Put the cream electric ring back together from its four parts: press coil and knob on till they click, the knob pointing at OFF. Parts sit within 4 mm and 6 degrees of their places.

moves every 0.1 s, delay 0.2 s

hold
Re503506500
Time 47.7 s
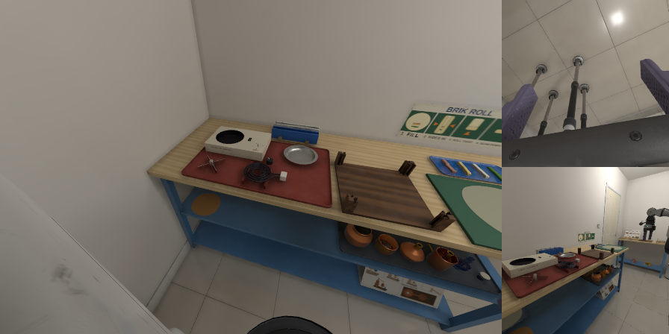C539 R613588261500600500587500451110e569546184

Re508516499
Re513524500
Re511521500
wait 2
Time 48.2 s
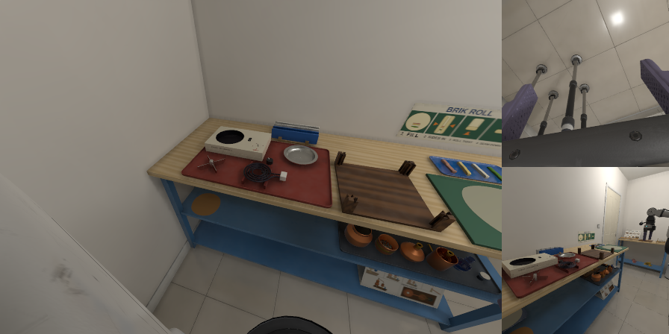C539 R613588261500600500587500451110e572551184

hold
hold
B505504503
B514510508
B525518514
B535525519
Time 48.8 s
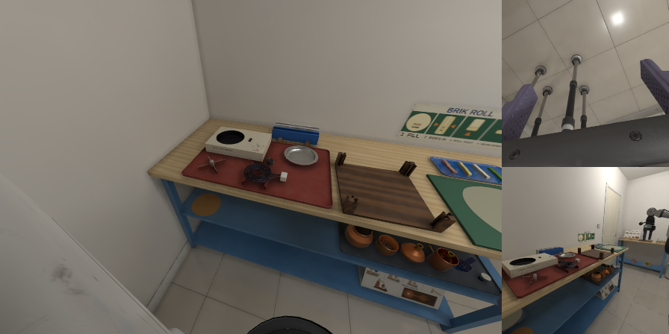C538 R613588261500600500587500451110e573554183

B543531523
B549536527
B553540530
B556542531
B556542531
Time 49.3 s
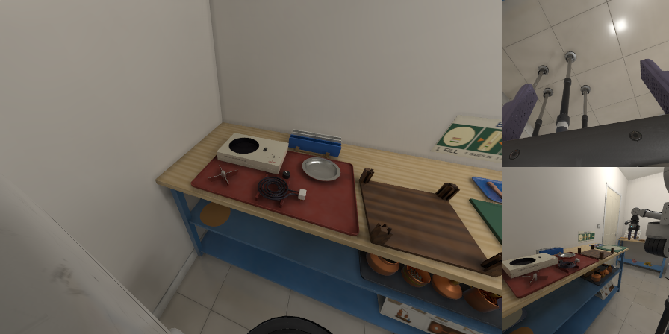C539 R613588261500600500587500451110e574554180

B555541531
B551538529
B546534526
B539528522
B530522517
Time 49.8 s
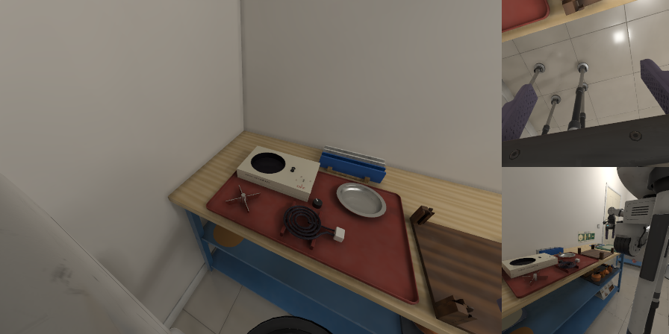C539 R613588261500600500587500451110e573554183

B520515511
B510507505
hold
hold
hold
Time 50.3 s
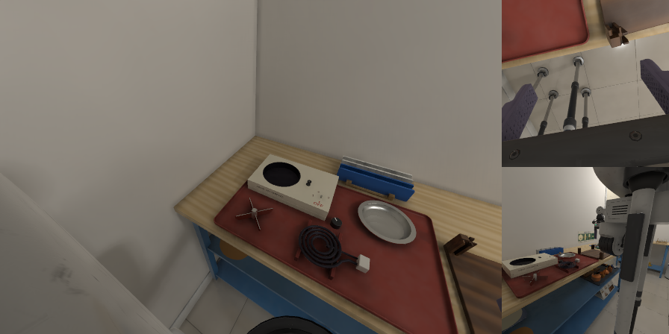C539 R613588261500600500587500451110e574554183

hold
hold
hold
R499504508500496500460
R497510519500492500460
R494517533500487500460
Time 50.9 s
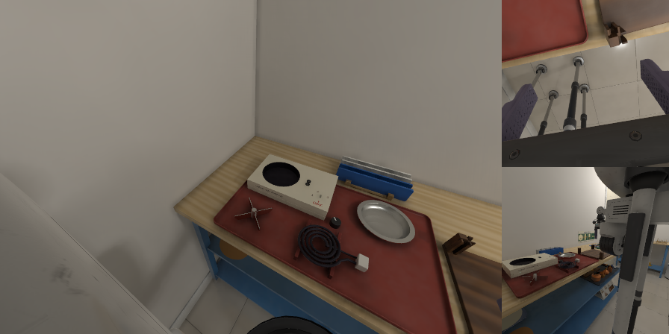C539 R613588261500600500587500451110e573554184

R493521542500483500500e523507525
R491525550500479500460e527508533
R491528554500477500460e528510537
R490529557500476500463e529514542
R490529557500477500500e527514545
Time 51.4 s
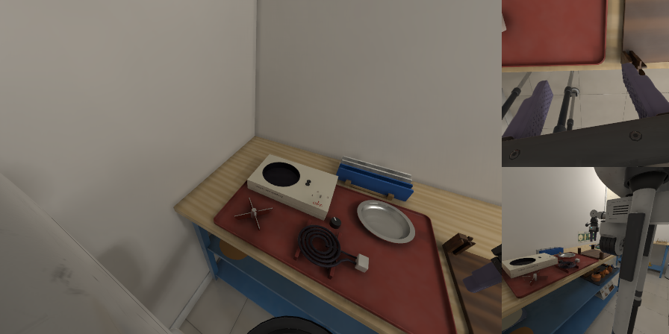C539 R611595275500600500595500469074e583557194

R490529558501477500500e524514547
R490529557501476500500e521514549
R491528557501476500500e518514551
R491528556500477499500e515515552
R492526552501479499500e511515549
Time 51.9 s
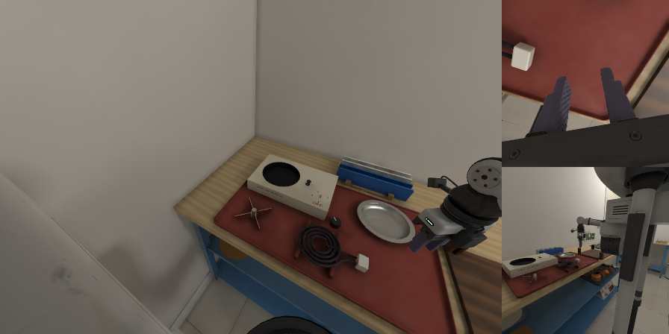C539 R605611306500600500599500514033e596564217

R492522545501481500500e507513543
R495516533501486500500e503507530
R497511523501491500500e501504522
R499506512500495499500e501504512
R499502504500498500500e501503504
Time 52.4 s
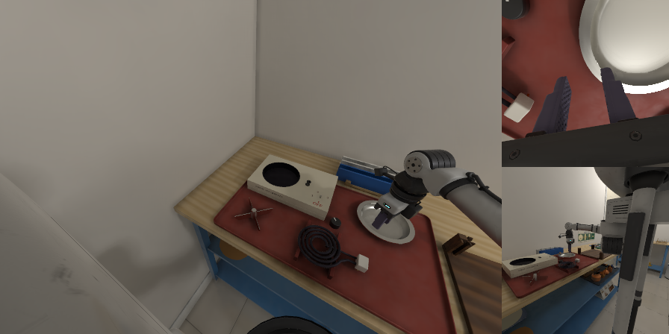C539 R600623330500600500588501547033e600570239

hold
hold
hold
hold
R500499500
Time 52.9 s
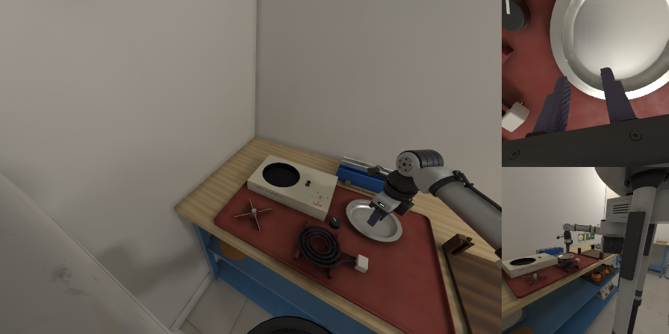C539 R600625333500600500586500550033e601572242

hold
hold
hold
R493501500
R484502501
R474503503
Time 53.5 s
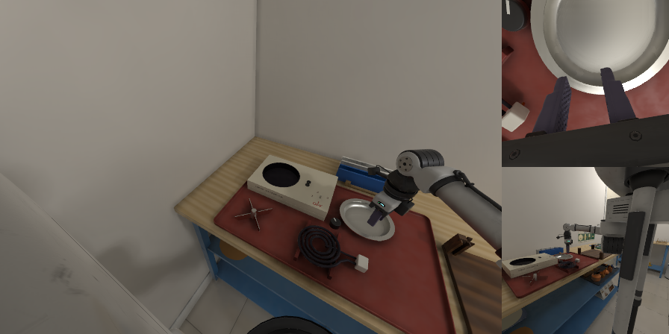C539 R600625333500600500586500550033e601572242

R471504504
R474504503e499497506
R480503502e499496505
R489501501500500500500e500500501
Re500500502
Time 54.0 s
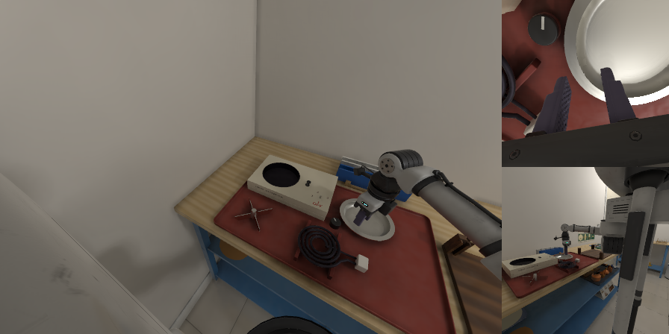C539 R589626334500600500586500550033e601572244

hold
R500500500
hold
R500503500
R500510500
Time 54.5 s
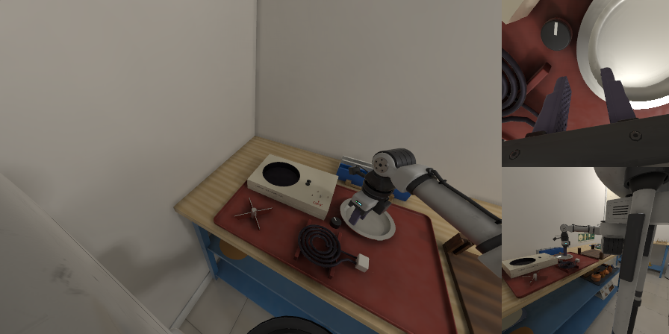C539 R586626334500600500586500550033e600570245

R499517500
R499521501
R500520501
R500516500
R500511499
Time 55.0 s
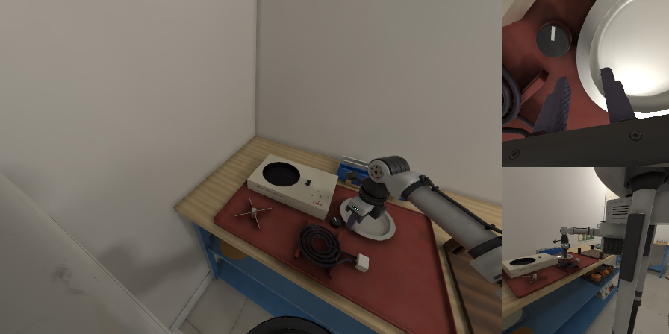C539 R585633334500600500586500550033e601574245

hold
hold
hold
R500500500500500500467
hold
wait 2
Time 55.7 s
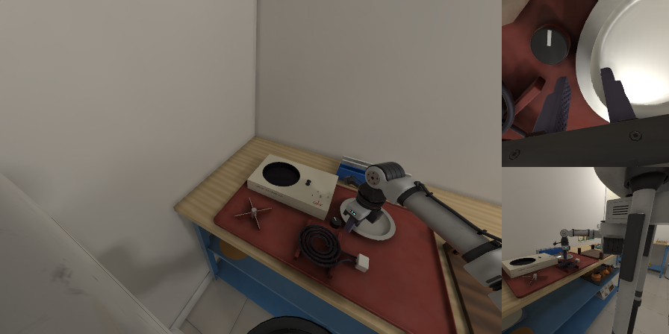C539 R585636334500600500586500550033e601576245

hold
hold
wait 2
R500490500
R500479501e499486501
R496465504
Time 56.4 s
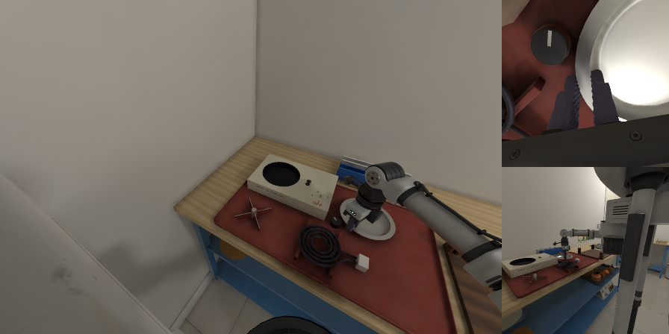C539 R585636334500600500586500551014e601576245

R490458508
R477457516
R466462525e494478532
R456473532e492481541
R453483536e490486545
